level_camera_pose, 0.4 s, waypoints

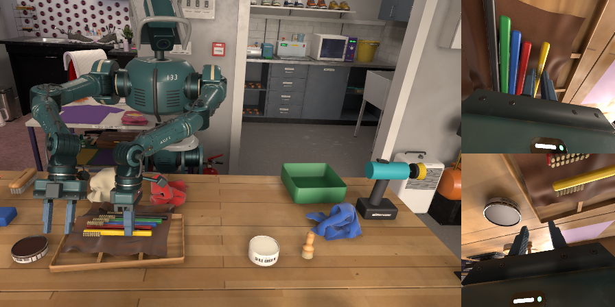R -400 526 631, 1 87 -50, 100 1 2, 40. L -242 564 685, 0 97 -23, 5 -23 -97, 12. Base. Camera 604, 2 43 90, 100 -6 0
R400632408501587450600501502040 L439641421500597477505477403012 B500500500

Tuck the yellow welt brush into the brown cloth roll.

R400632408501587451600500502040 L439637422497598478504478402008 B500501500
